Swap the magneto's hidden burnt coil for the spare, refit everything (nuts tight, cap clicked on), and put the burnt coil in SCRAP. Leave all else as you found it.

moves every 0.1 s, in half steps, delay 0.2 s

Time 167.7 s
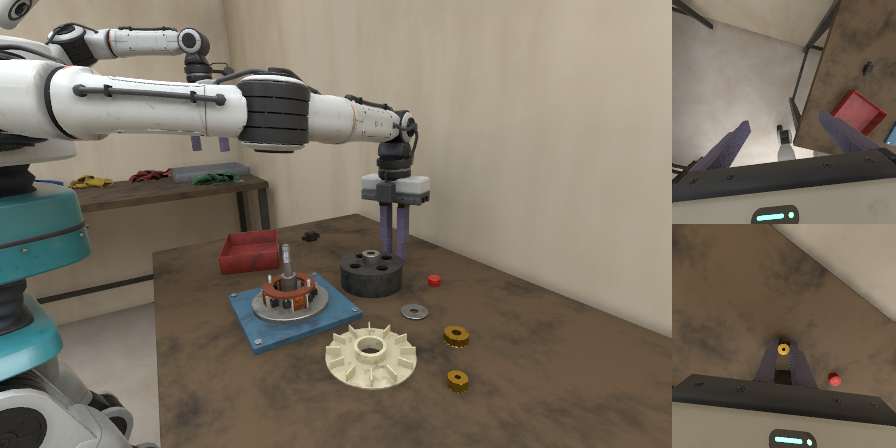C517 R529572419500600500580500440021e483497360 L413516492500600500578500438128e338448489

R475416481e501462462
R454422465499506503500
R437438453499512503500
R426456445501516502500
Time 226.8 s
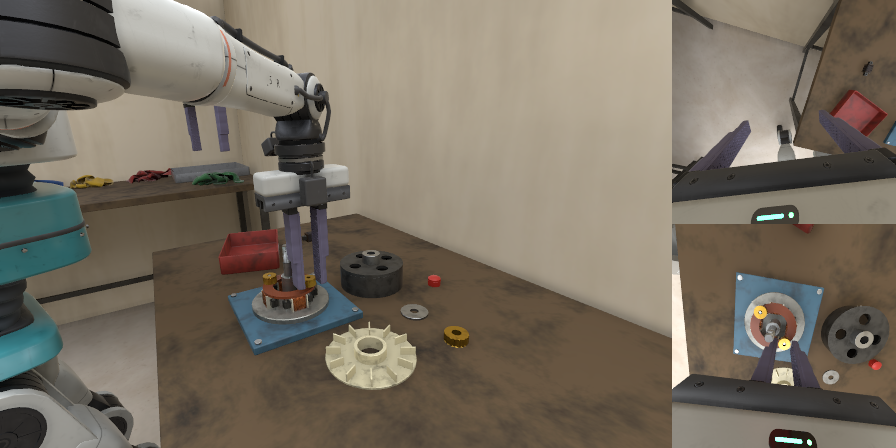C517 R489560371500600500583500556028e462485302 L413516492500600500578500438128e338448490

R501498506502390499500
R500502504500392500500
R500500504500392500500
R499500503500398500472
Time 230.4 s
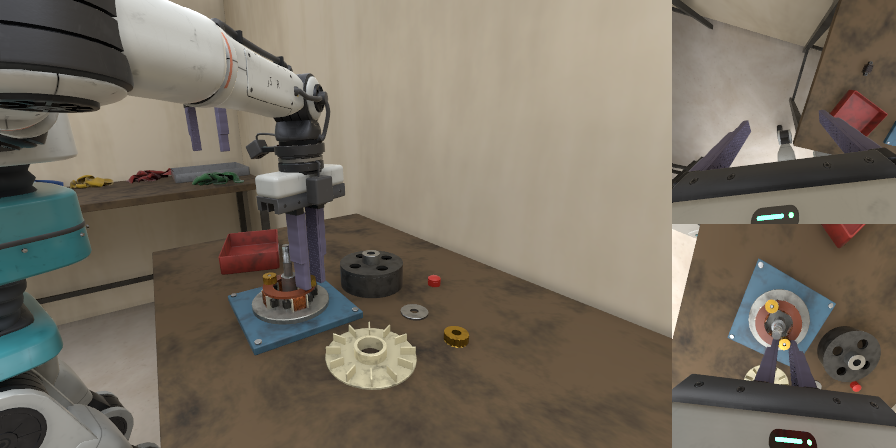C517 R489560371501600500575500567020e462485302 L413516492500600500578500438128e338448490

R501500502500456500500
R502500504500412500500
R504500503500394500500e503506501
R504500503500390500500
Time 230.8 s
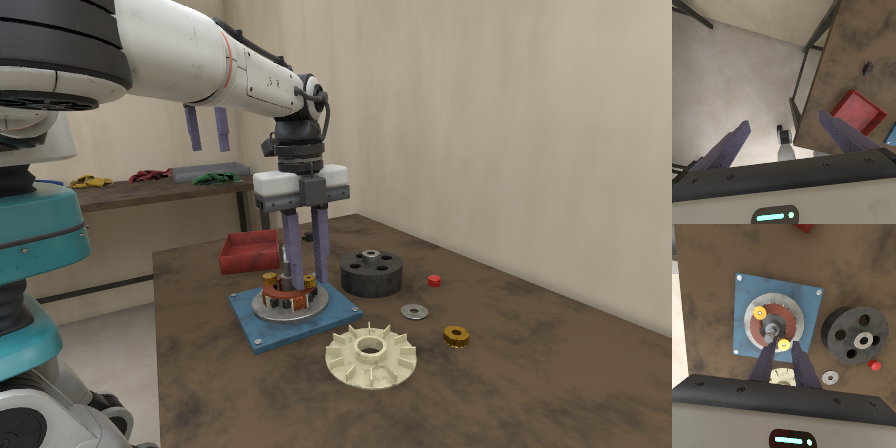C517 R489560372500600500583500556029e462485302 L413516493500600500578500438128e338448490

R502500504500390500500
R499500503500392500500
R499500503500392500500
R499500503500398500471
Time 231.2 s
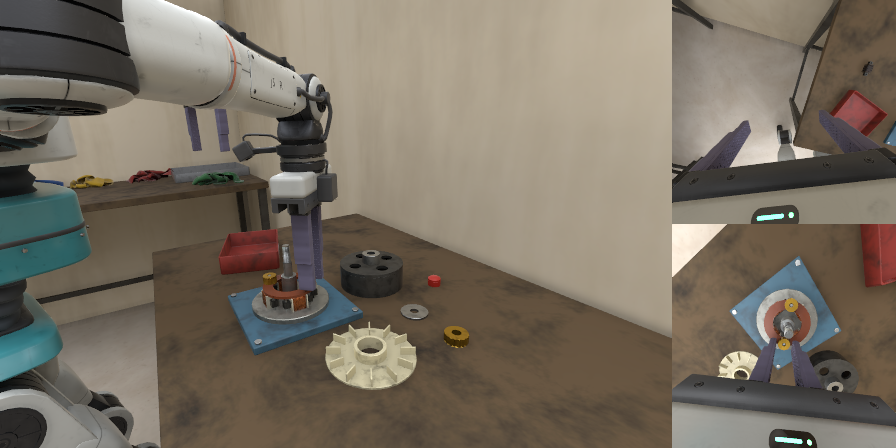C517 R489560372500600500516500599029e463486302 L413516492500600500578500438128e338448490

R499500503500436500500
R501500502500476500500
R500500500
hold
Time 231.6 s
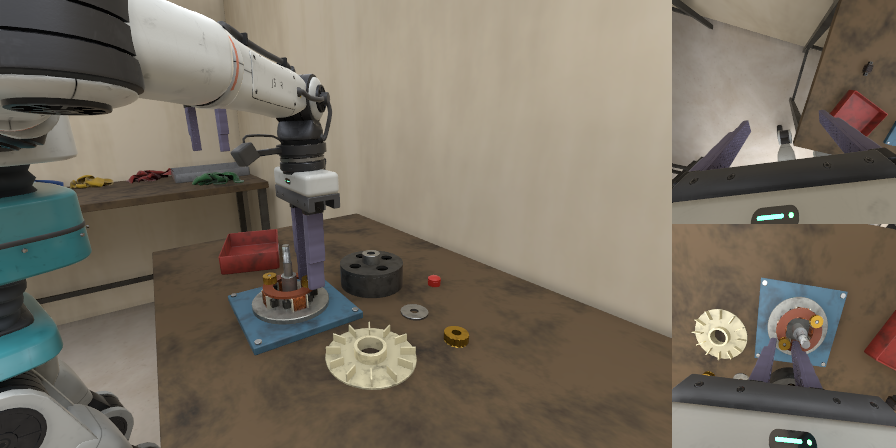C517 R489560373500600500450500586021e463486303 L413516493500600500578500438128e338448490

hold
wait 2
R502500499500548500500
R501500497500594500500
R501500497500608500500e497502495
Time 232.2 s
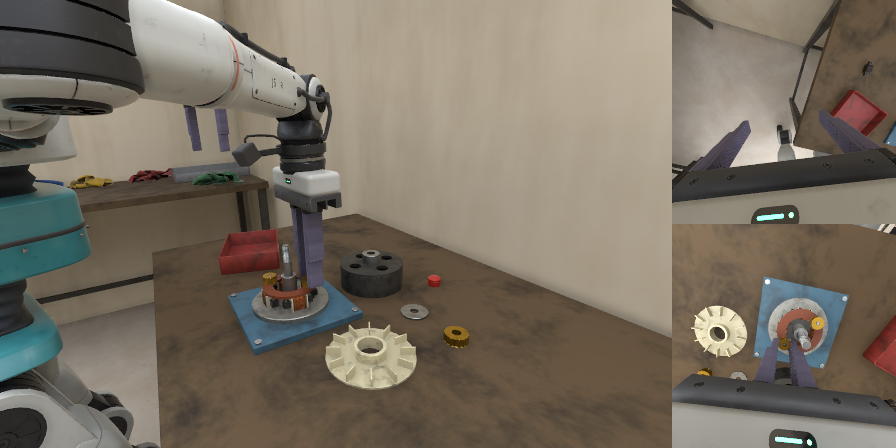C517 R489560373500600500452500588020e463486303 L413516492500600500578500438128e338448490

R500500496500608500500
R498500496500610500500
R498500496500610500500
R497500499500610500500
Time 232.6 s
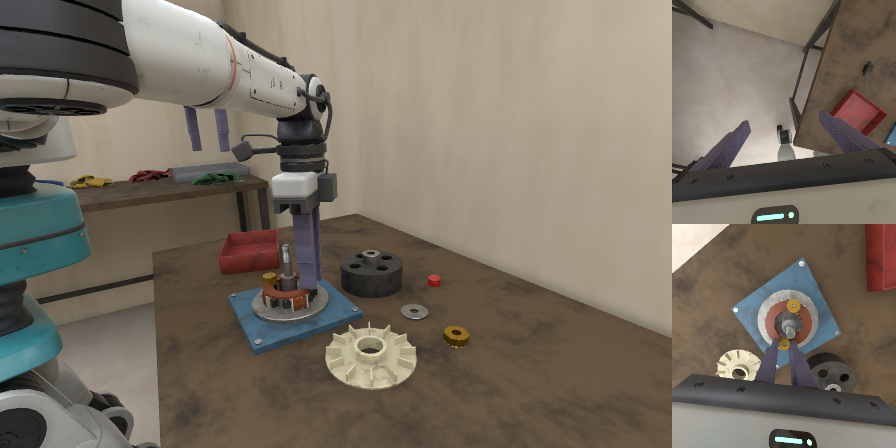C517 R489560372500600500531500595020e463486302 L413516492500600500578500438128e338448489

R497500499500602500510
R498500501500562500508
R500500500500514500500
R501500502500458500500
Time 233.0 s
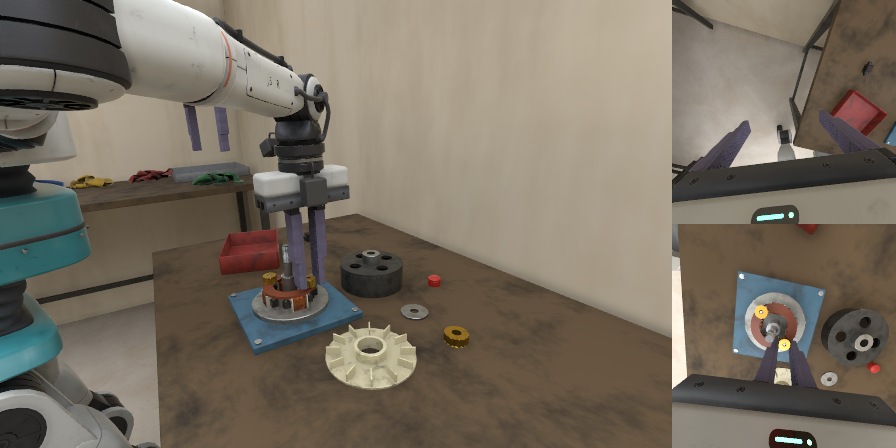C517 R489560371500600500588500547020e462485302 L413516492500600500578500438128e338448489

R503500501500412500500e503506501
R504500503500394500500
R502500504500392500500
R500502504500390500500
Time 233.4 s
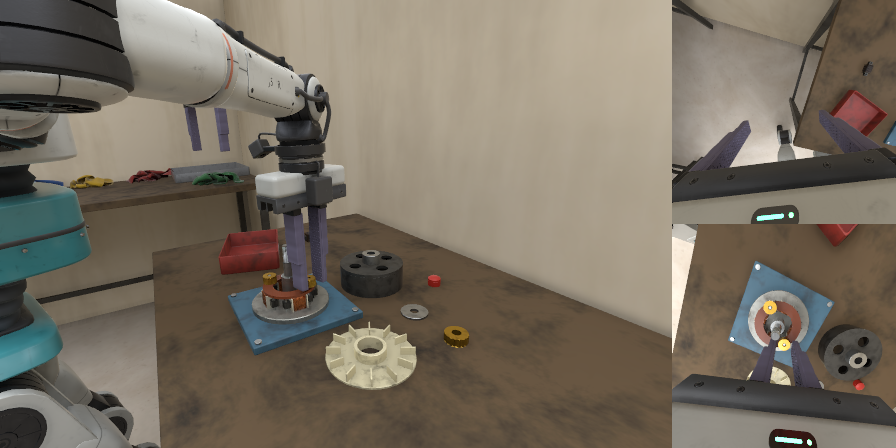C517 R489560372500600500563500578028e462485302 L413516492500600500578500438128e338448489

R500500504500390500500
R501500502500392500500
R499500503500398500472
R499500503502436499500
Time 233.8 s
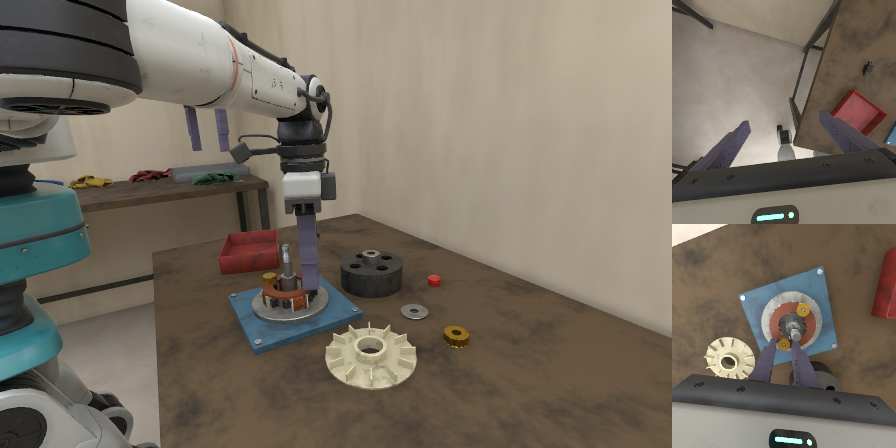C517 R489560373500600500485500599028e463486302 L413516492500600500578500438128e338448490

R500500500502484499500
R501500497500542500500
R501500497500588500500
R501500497500608500500e501508497
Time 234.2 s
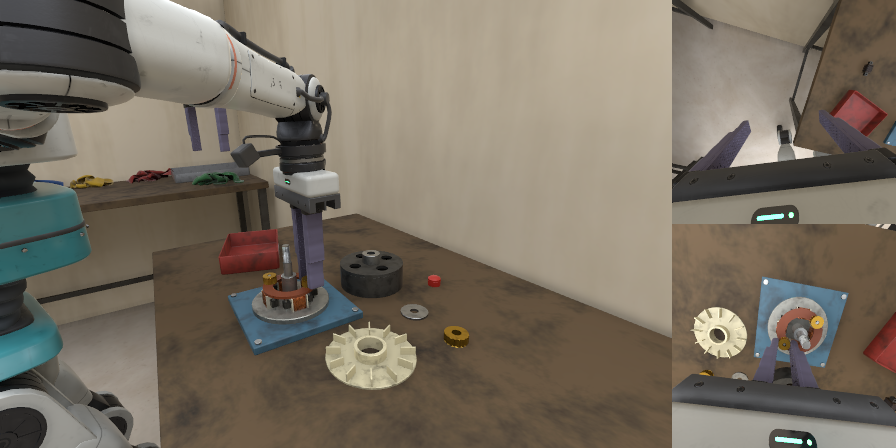C517 R489560373500600501450500587022e463485302 L413516493500600500578500438128e338448490

R500500496500610500500
R500500496500610500500
R498500496500610500500
R499500498500610500500
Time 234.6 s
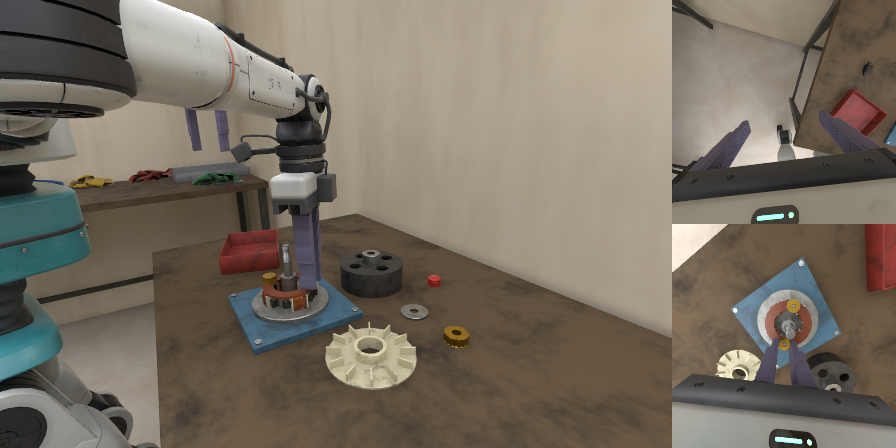C517 R489560372500600500532500595020e463486302 L413516492500600500578500438128e338448490

R497500499500602500510
R499500498500562500509
R500500500500512500500
R503500501500456500500
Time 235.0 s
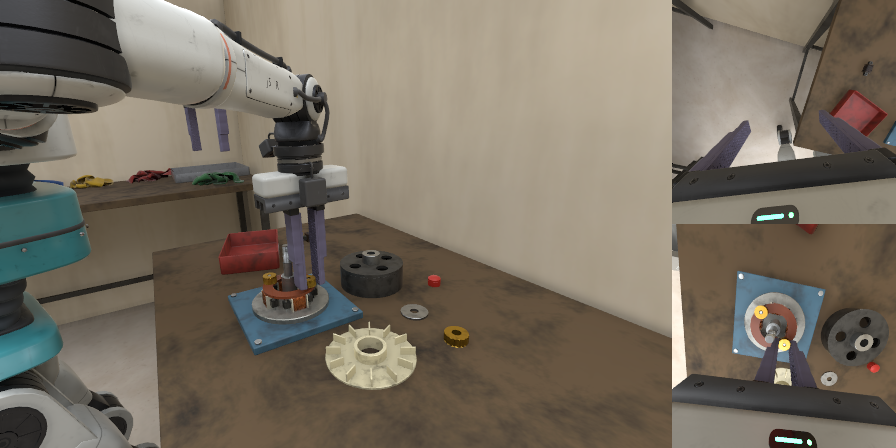C517 R488560371501600500588500547020e462485301 L413516492500600500578500438128e338448490

R502500504500414500500
R502500504500394500500
R502500504500390500500
R502500504500392500500
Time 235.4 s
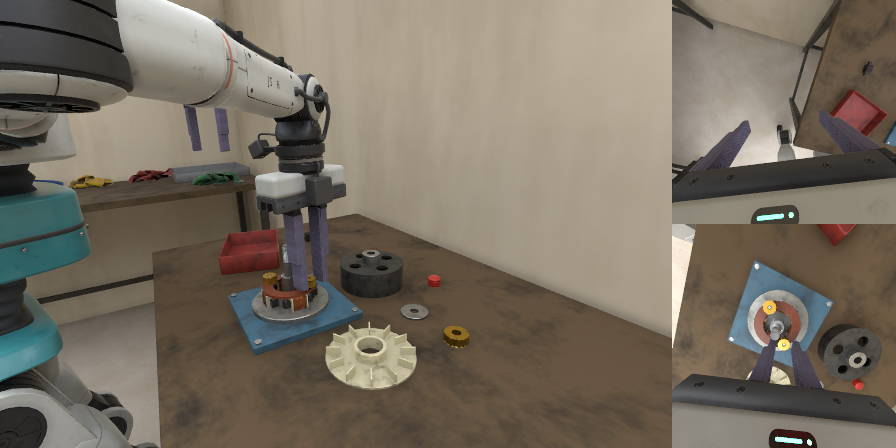C517 R489560372501600500563499578029e462485302 L413516492500600500578500438128e338448490

R500500504500392500500
R499500503500390500500
R499500503500398500471e503506501
R501500502500436500500
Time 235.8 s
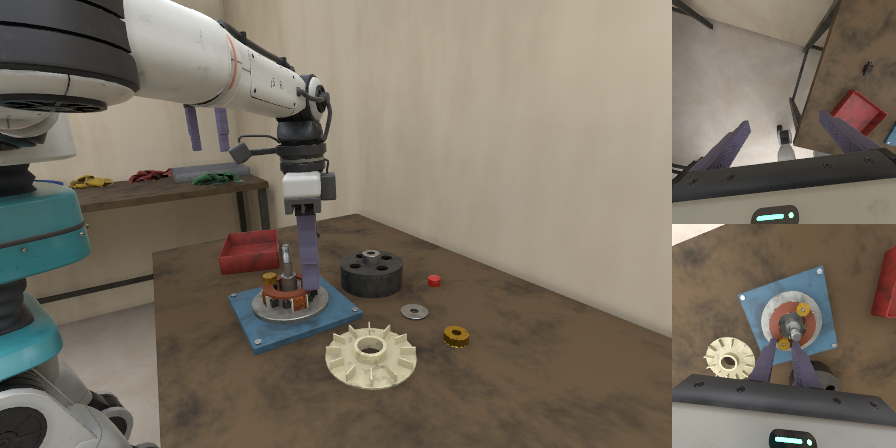C517 R489560373500600500485500599029e463485302 L413516492500600500578500438128e338448490

R500500500500484500500
R499500498500542500500
R501500497500588500500
R500500496500608500500
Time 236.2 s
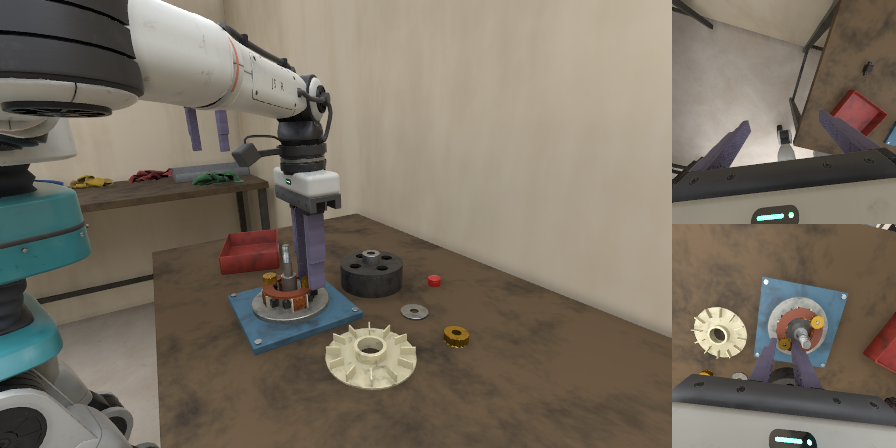C517 R489560373500600500454500589020e463486303 L413516493500600500578500438128e338448490

R500500496500610500500
R498500496500610500500
R498500496500610500500
R497500499500610500500e501508497
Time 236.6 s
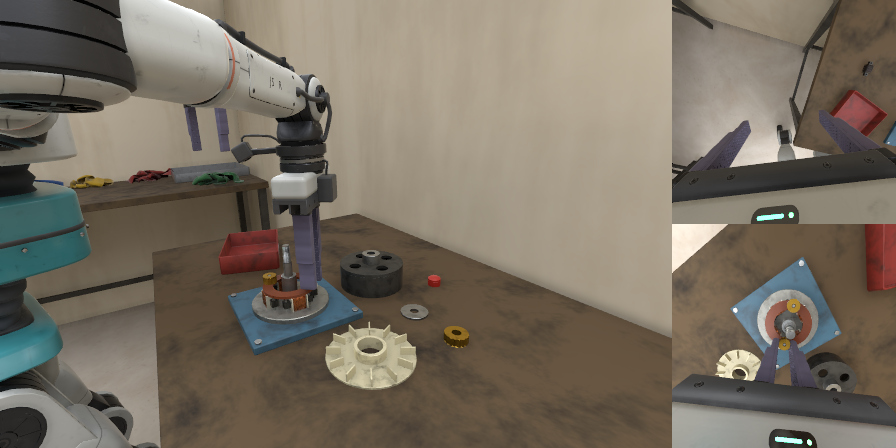C517 R489560372500600500531500595019e463485302 L413516493500600500578500438128e338448490

R497500499500602500510
R498500501500562500509
R500500500500514500500
R501500502500456500500
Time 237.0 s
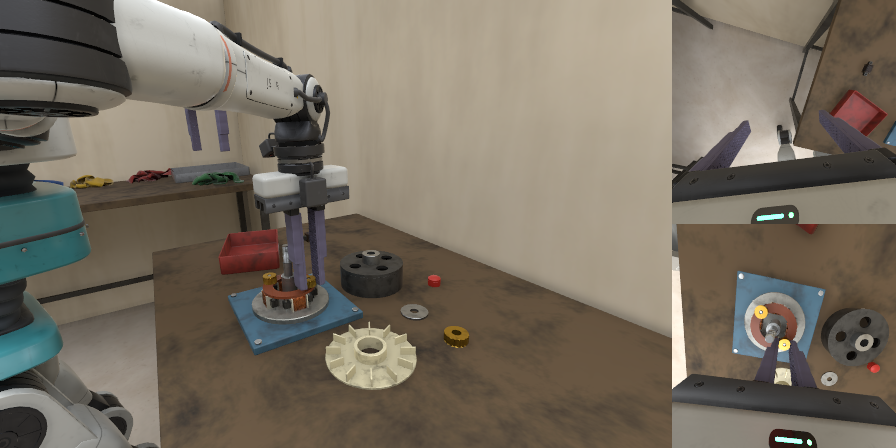C517 R489560371500600500588500547019e462486301 L413516492500600500578500438128e338448490

R503500501500412500500
R504500503500394500500
R502500504500392500500
R500500504500392500500
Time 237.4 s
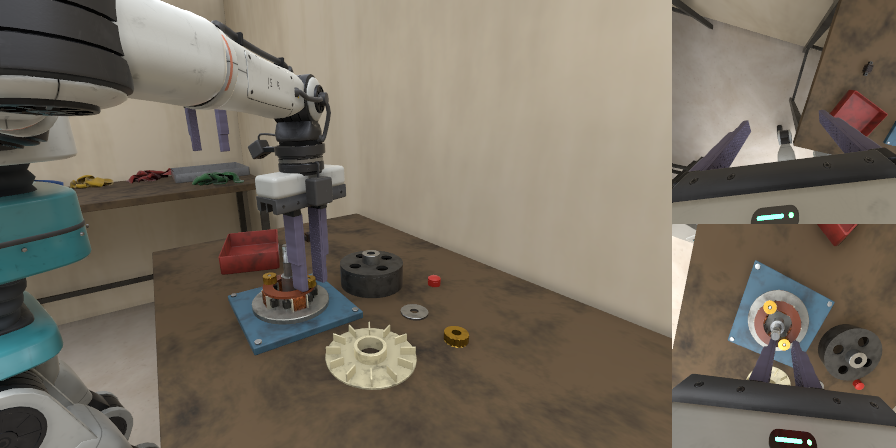C517 R489560372500600500563500578028e462486302 L413516492500600500578500438128e338448490

R500500504500390500500
R502500504500390500500
R499500503500398500472
R498500501500436500500
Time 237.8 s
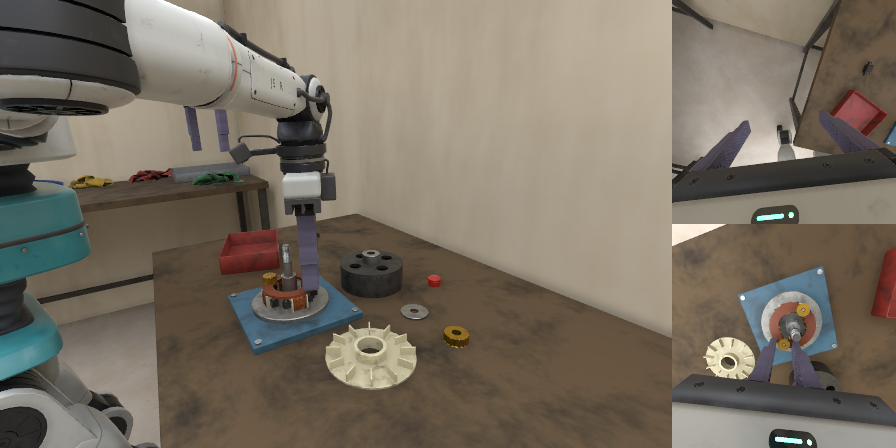C517 R489560373500600500485500599028e463486302 L413516492500600500578500438128e338448490

R500500500500476500500
hold
hold
hold
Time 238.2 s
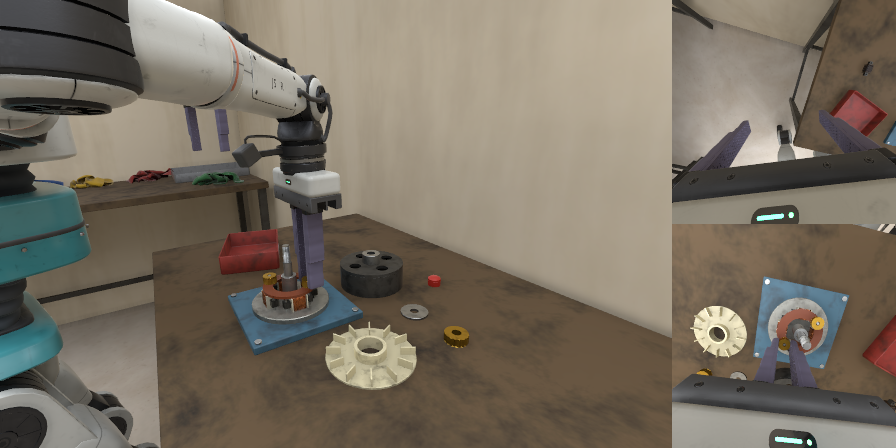C517 R489561373500600500448500585020e463486303 L413516492500600500578500438128e338448490

hold
R502500499500548500500
R501500497500594500500
R501500497500608500500
R500500496500608500500e498504496
R498500496499610498500
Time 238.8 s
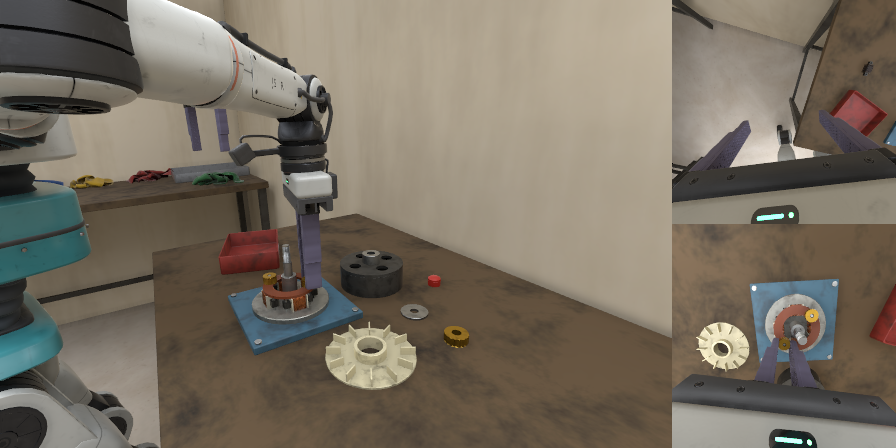C517 R489561373500600500480500598020e463485302 L413516492500600500578500438128e338448490

R498500496499610498500
R497500499500610500500
R497500499500602500510
R498500501500562500508
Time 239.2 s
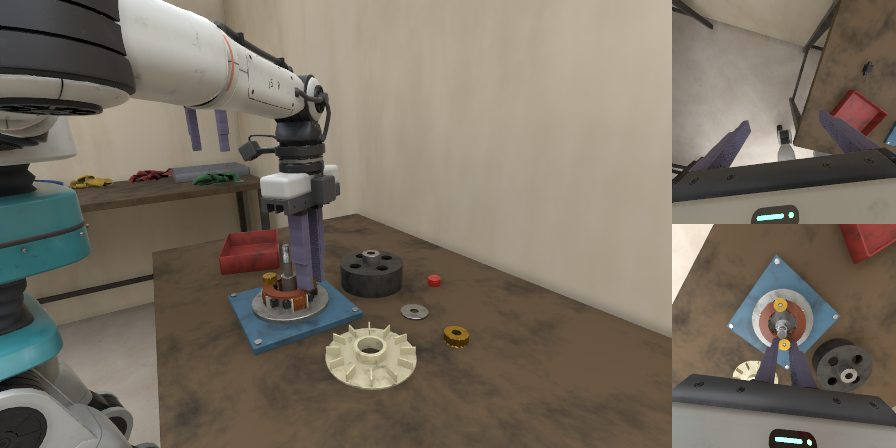C517 R489561372501600500559500581020e463486302 L413516492500600500578500438128e338448490

R500500500500514500500
R501500502501458502500
R501500502501412502500
R504500503500394500500
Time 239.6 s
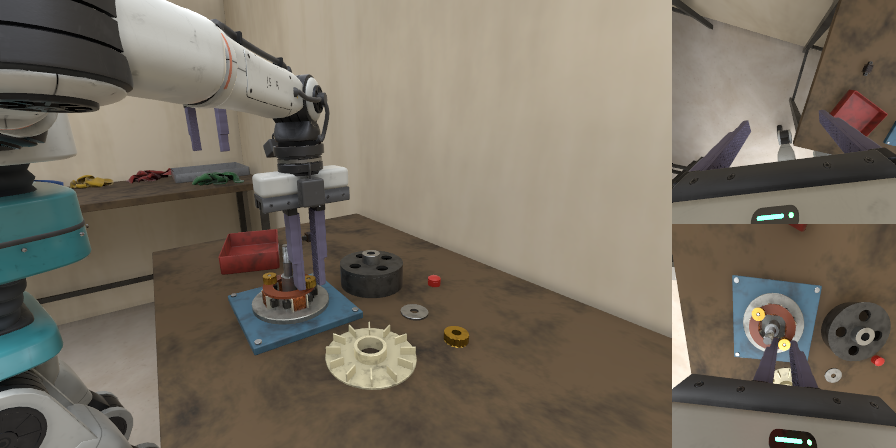C517 R489560372501600500589499545030e462485302 L413516492500600500578500438128e338448490

R504500503499392498500
R502500504500390500500
R500500504500390500500e503506501
R499500503500392500500
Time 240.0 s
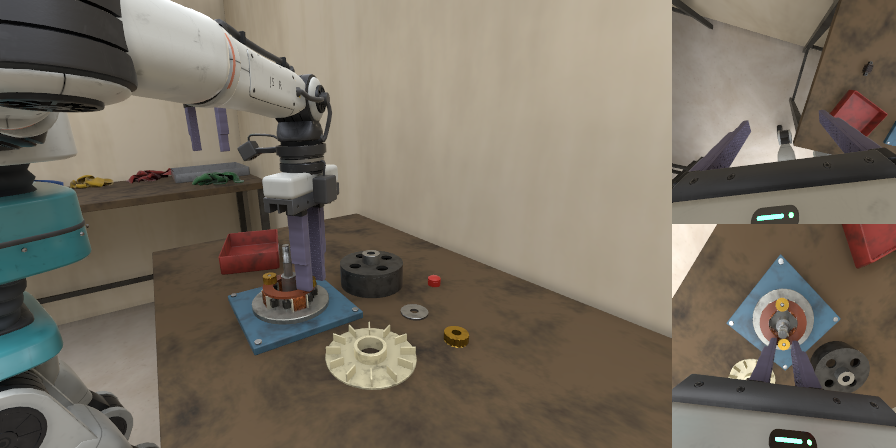C517 R489560372500600500536500593028e463485302 L413516492500600500578500438128e338448490

R499500503500398500472
R499500503500436500500
R500500500500484500500
R501500497500542500500
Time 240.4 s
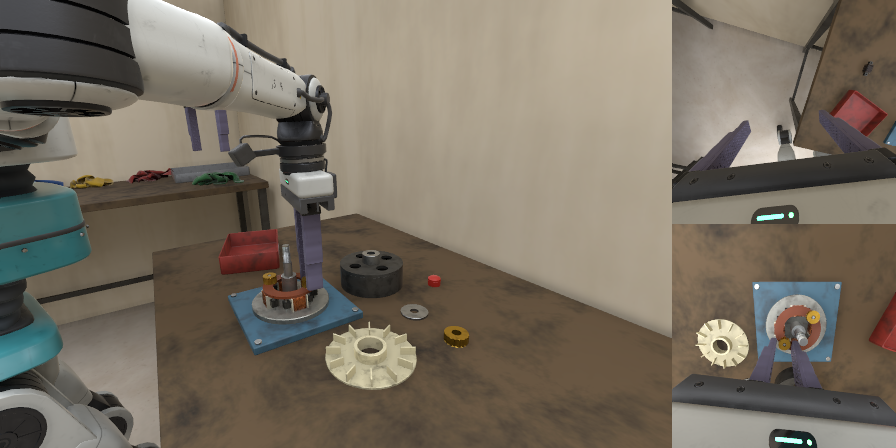C517 R489560373500600500466500594028e463486303 L413516492500600500578500438128e338448490

R501500497500588500500
R501500497500608500500
R500500496500610500500
R498500496500610500500
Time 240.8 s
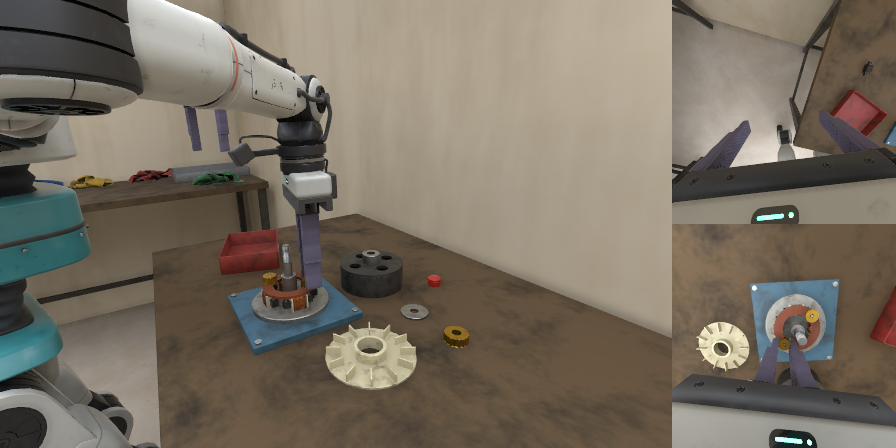C517 R489561373500600500480500598020e463486303 L413516492500600500578500438128e338448490

R498500496500610500500e498504496
R499500498500610500500
R497500499500602500510
R499500498500562500509
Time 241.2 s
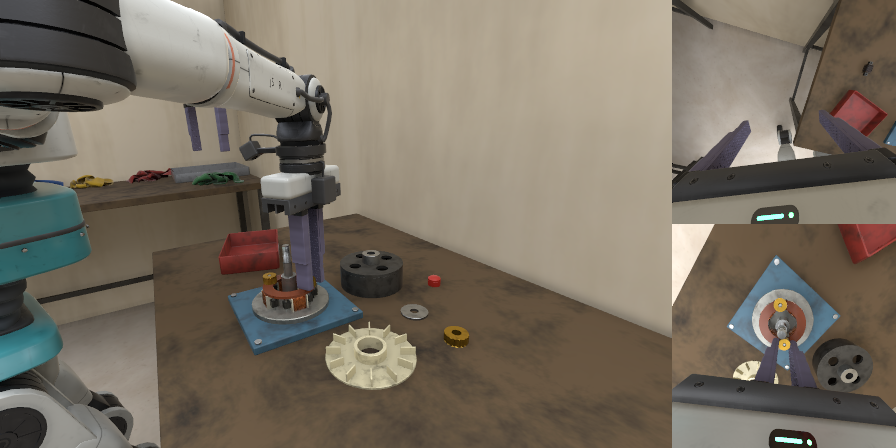C517 R489561372500600500551500586019e463485302 L413516493500600500578500438128e338448490

R500500500500512500500
R503500501500456500500
R504500503500414500500
R502500504500394500500
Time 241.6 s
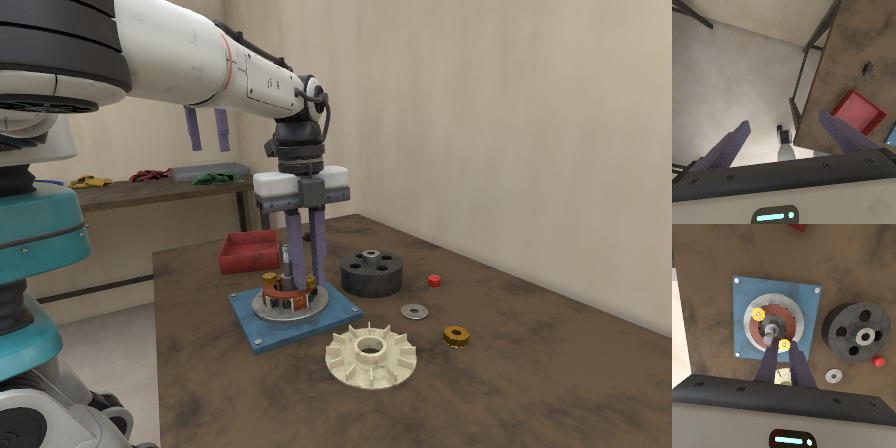C517 R488561371500600500589500546021e462485301 L413516493500600500578500438128e338448490

R502500504500390500500
R502500504500392500500
R499500503500392500500
R499500503502390499500
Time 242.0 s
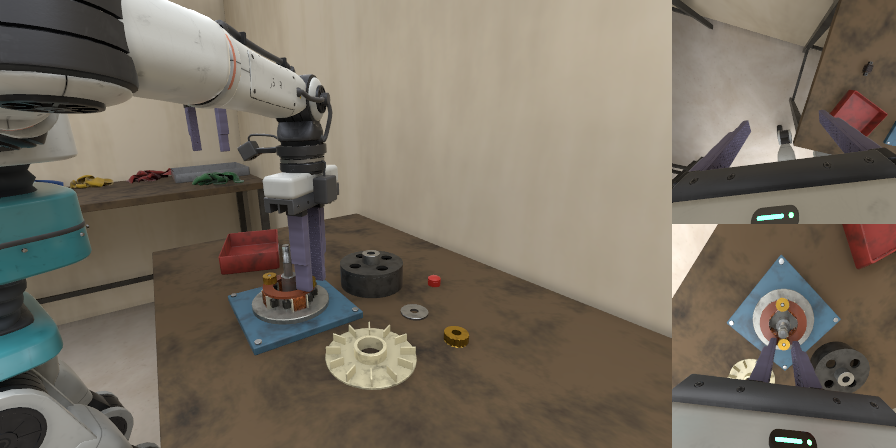C517 R489561372500600500536500593029e463485302 L413516492500600500578500438128e338448490

R499500503502398499472e502508499
R499500503500436500500
R501500502500484500500
R501502497500542500500
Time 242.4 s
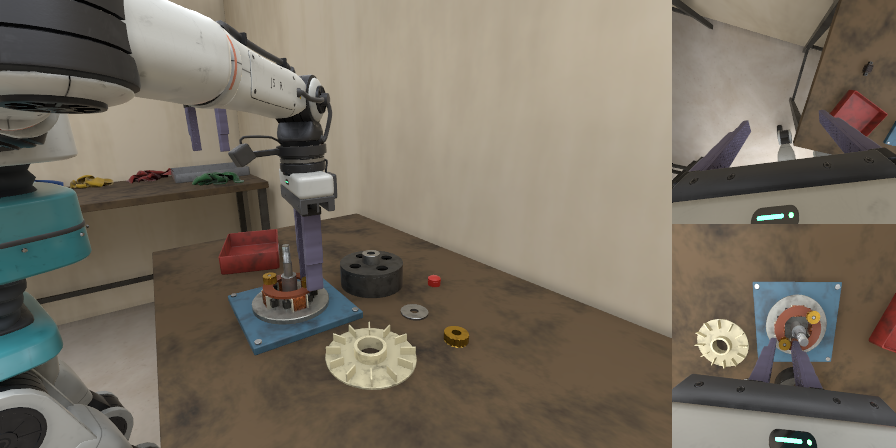C517 R489561373500600500457500590028e463486302 L413516492500600500578500438128e338448490

R501500497500588500500
R500500496500608500500
R500500496500610500500
R498500496500610500500
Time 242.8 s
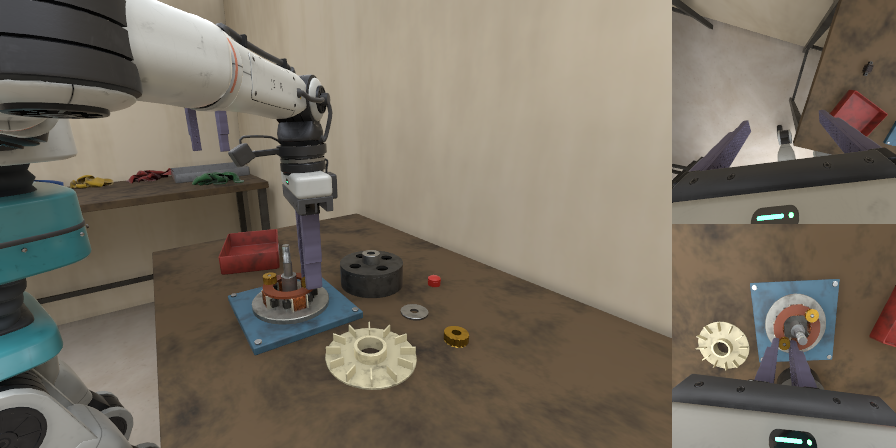C517 R489561373500600500480500598020e463486302 L413516492500600500578500438128e338448490

R498500496500610500500
R497500499500610500500
R497500499500602500510
R498500501500562500509
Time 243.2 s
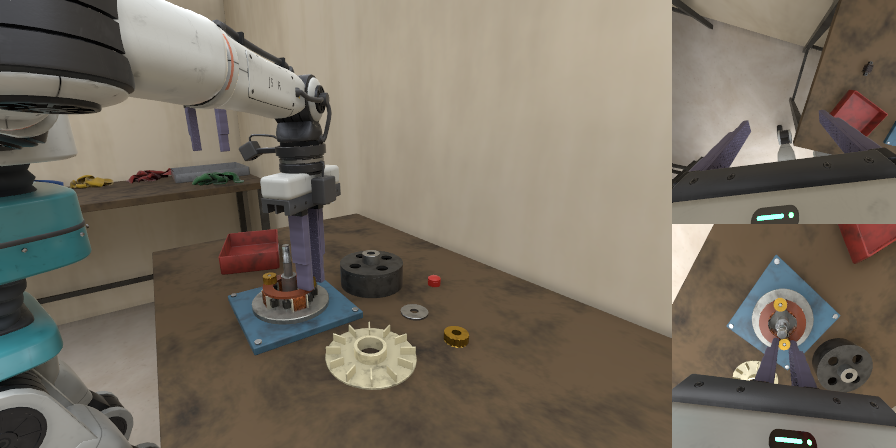C517 R489561372500600500559500581020e462485302 L413516492500600500578500438128e338448490

R500500500500514500500
R501500502500456500500
R503500501500412500500
R502500504500394500500
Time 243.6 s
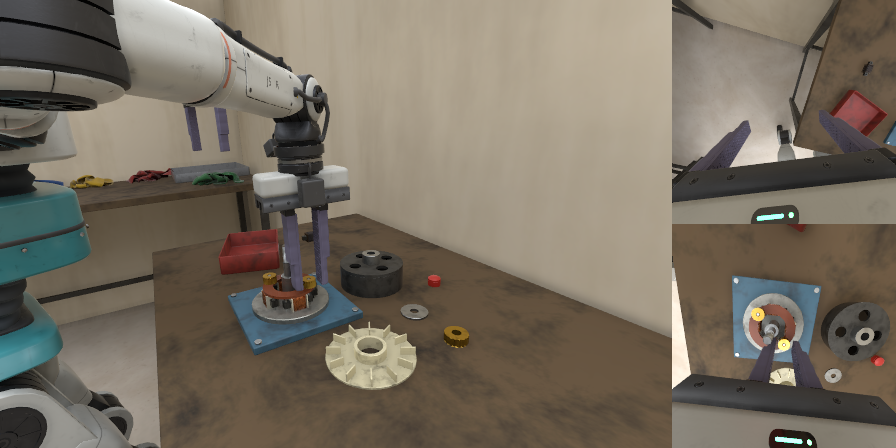C517 R489561372500600500589500545030e462485301 L413516493500600500578500438128e338448490

R502502504500392500500e505512502
R502500504500392500500
R502500504500390500500
R499500503500390500500
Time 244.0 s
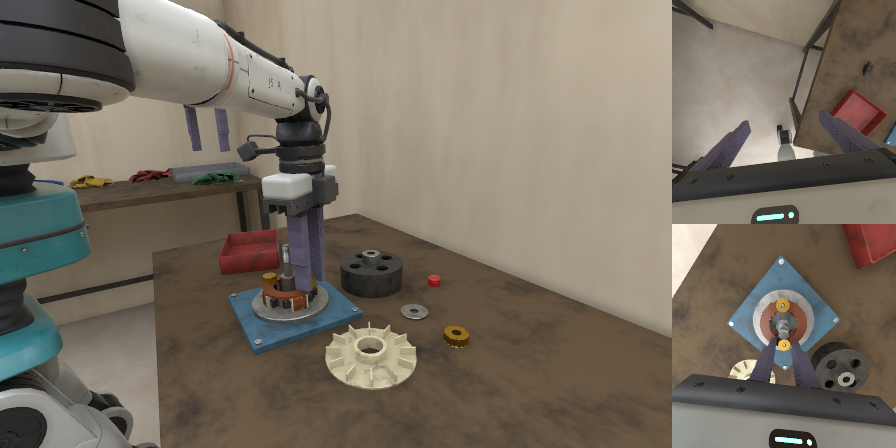C517 R489561372500600500536500593029e463486302 L413516493500600500578500438128e338448490

R499500503500398500471
R499500503500436500500
R500500500500478500500
R500500500500496500500
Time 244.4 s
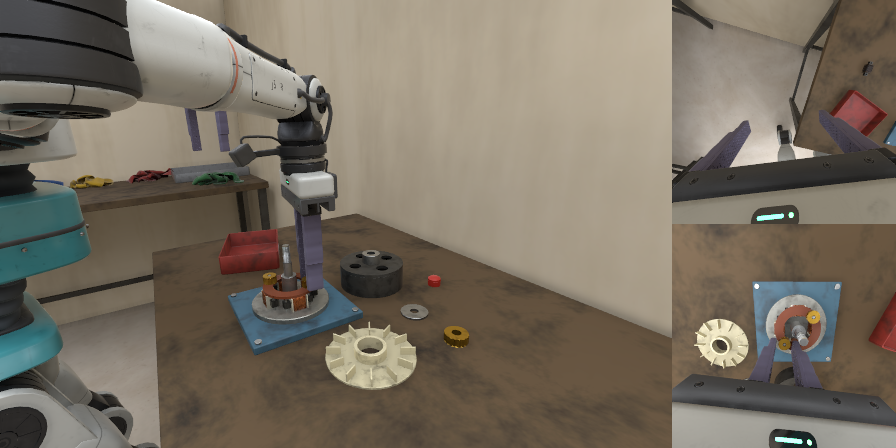C517 R489561373500600500457500590029e463486302 L413516492500600500578500438128e338448490

hold
hold
hold
hold
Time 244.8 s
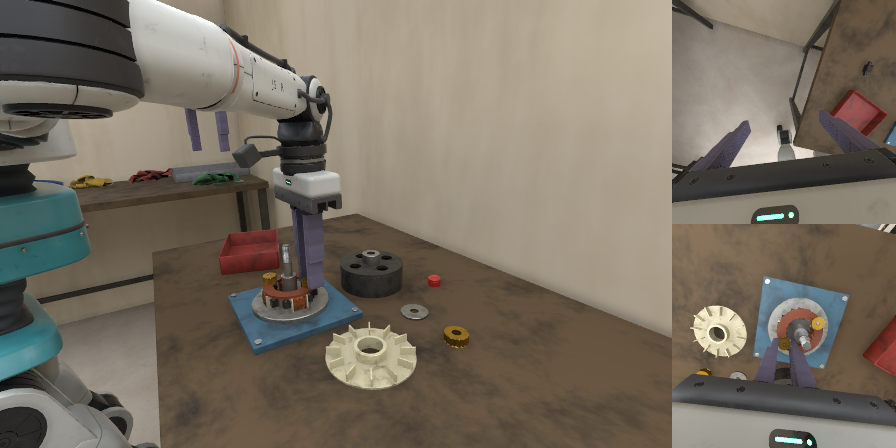C517 R489561373500600500448500585020e463486303 L413516493500600500578500438128e338448490

R501500497500548500500
R501500497500594500500
R500500496500608500500
R500500496500608500500
R498500496500610500500
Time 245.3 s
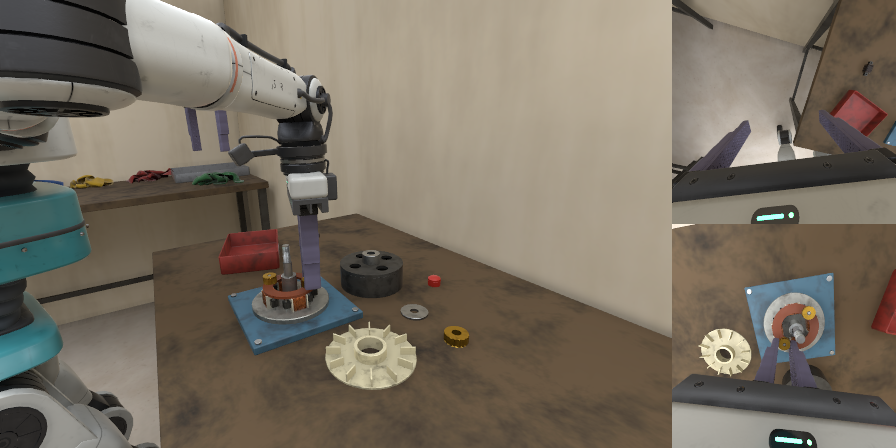C517 R489561373500600500491500600020e463486302 L413516492500600500578500438128e338448490

R498500496500610500500
R497500499500610500500
R497500499500602500510
R498500501500562500508
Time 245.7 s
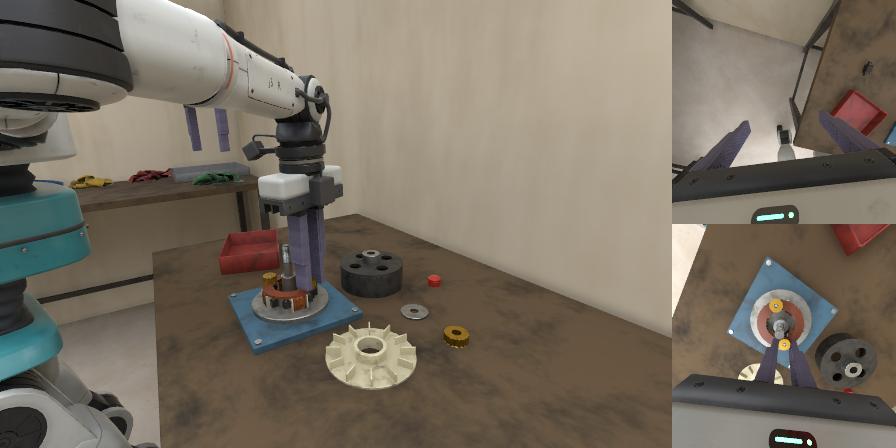C517 R489561372500600500567500574020e462485302 L413516492500600500578500438128e338448490

R500500500500514500500
R501500502500458500500
R503500501500412500500e503508501
R504500503500394500500
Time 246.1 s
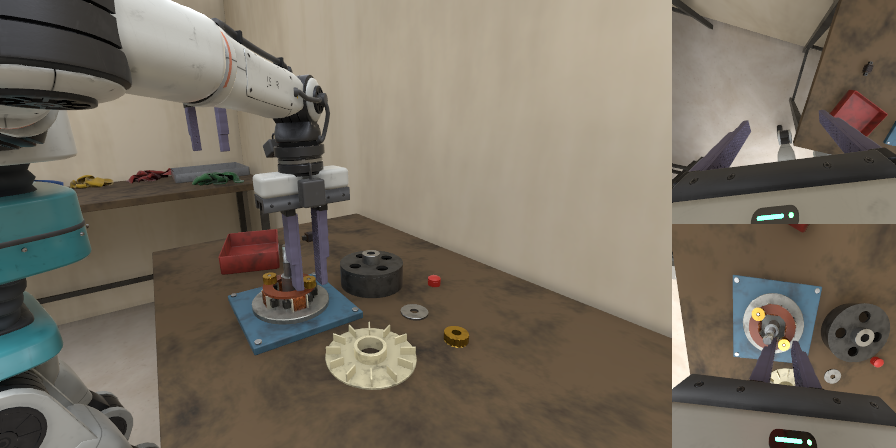C517 R489561372500600500587500549028e462485302 L413516493500600500578500438128e338448490

R502500504500392500500
R499502503500390500500
R500500504500390500500
R502500504500392500500
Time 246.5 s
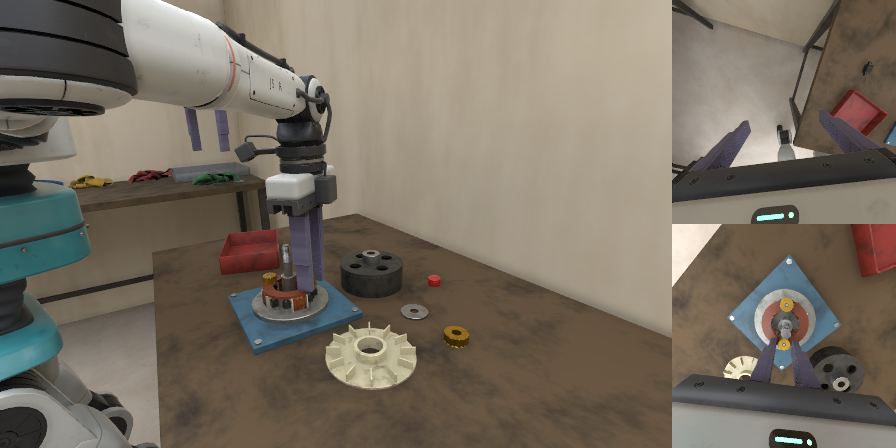C517 R489561372500600500526500596028e463486302 L413516492500600500578500438128e338448490

R499500503500398500472
R498500501500436500500
R500500500500484500500
R502500499500542500500
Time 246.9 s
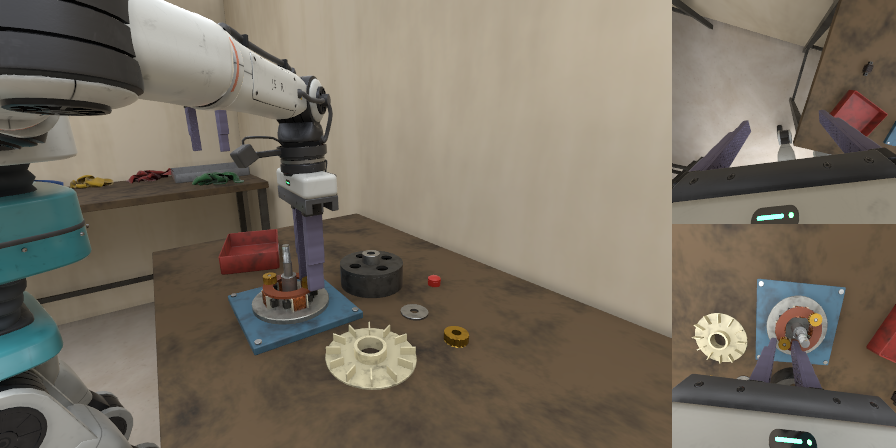C517 R489561373500600500452500588028e463486303 L413516493500600500578500438128e338448490

R501500497500588500500
R500500496500606500500
R500500496500610500500e498504496
R498500496500610500500
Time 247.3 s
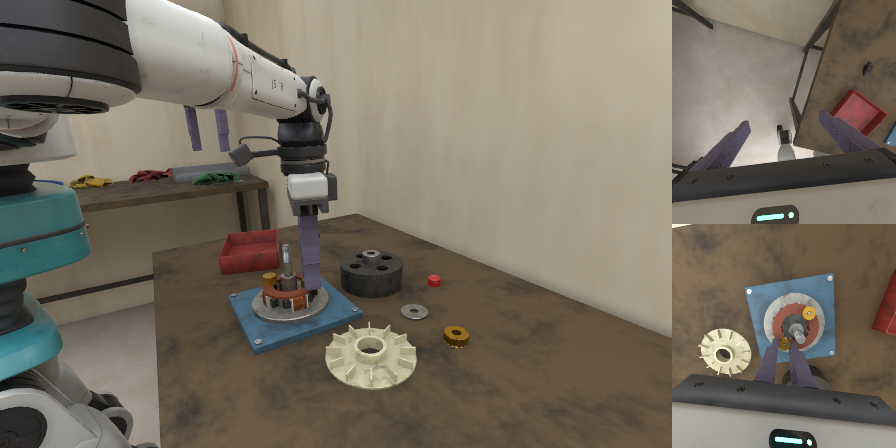C517 R489561373500600500490500600020e463485302 L413516492500600500578500438128e338448490

R498500496500610500500
R496500497500610500500
R497500499500602500510
R498500501500564500509
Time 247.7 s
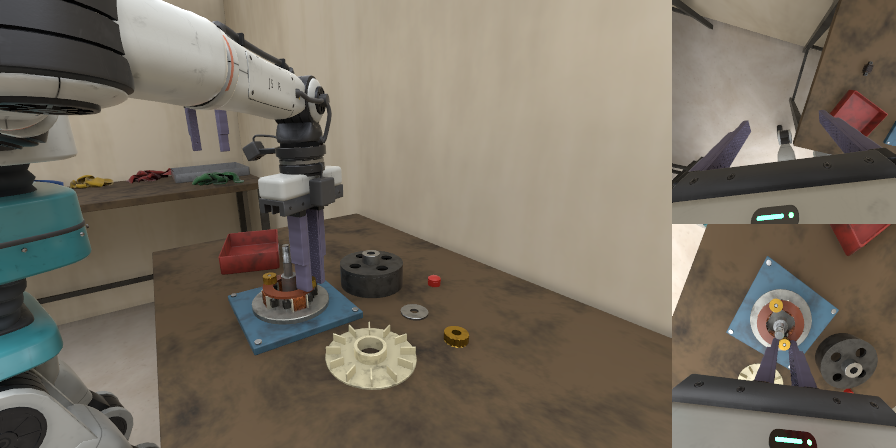C517 R489561372500600500567500574020e462486302 L413516492500600500578500438128e338448490

R500500500500514500500
R501500502500456500500
R504500503500412500500
R504500503500394500500
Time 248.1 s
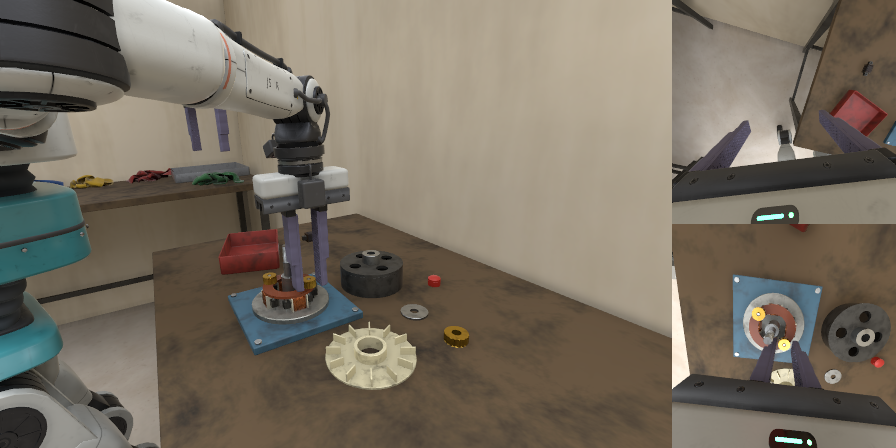C517 R489561372500600500587500550029e462485301 L413516492500600500578500438128e338448490

R502500504500392500500
R502500504500392500500
R502500504500392500500e504510500
R499500503500390500500
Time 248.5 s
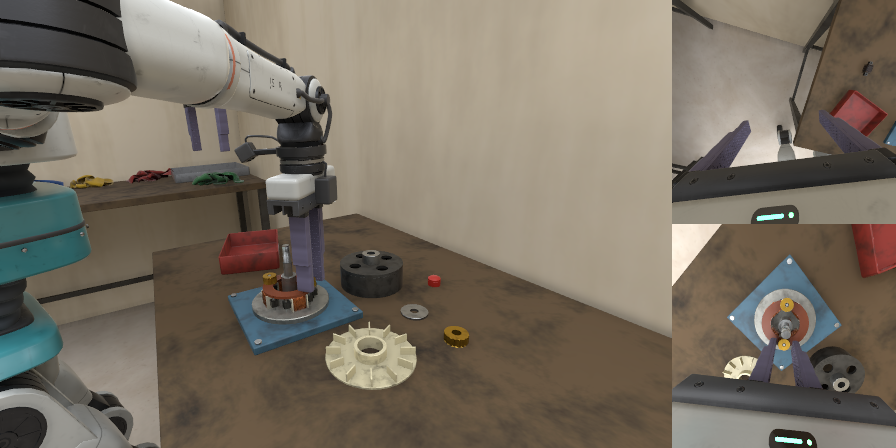C517 R489561372500600500526500597029e463485302 L413516492500600500578500438128e338448490

R499498503500398500471
R498500501500436500500
R498500501500484500500
R501500497500542500500
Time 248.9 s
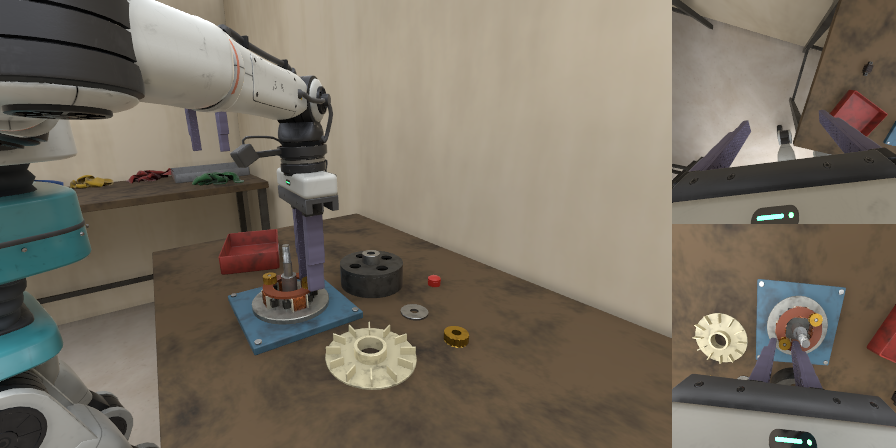C517 R489561373500600500457500590029e463486303 L413516492500600500578500438128e338448490

R501500497500588500500
R501500497500608500500
R500500496500610500500
R498500496499610498500
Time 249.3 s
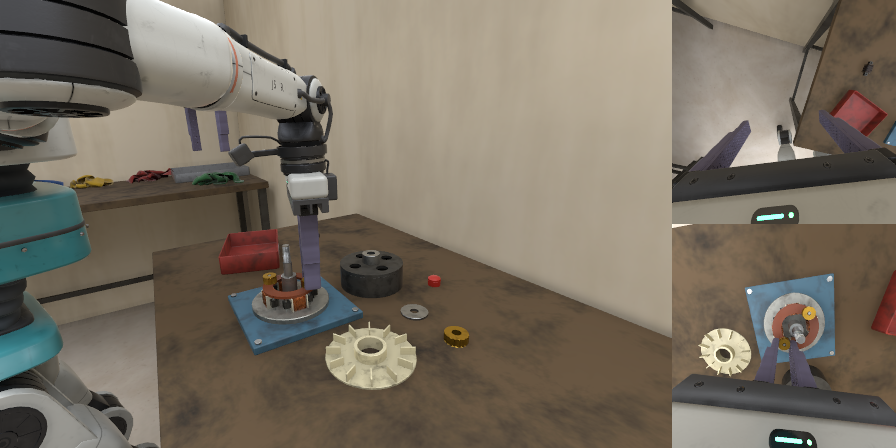C517 R489561373500600500490500600020e463486302 L413516492500600500578500438128e338448490

R498500496499612498500
R498500496500612500500
R497500499501604502510
R501500502500462500508
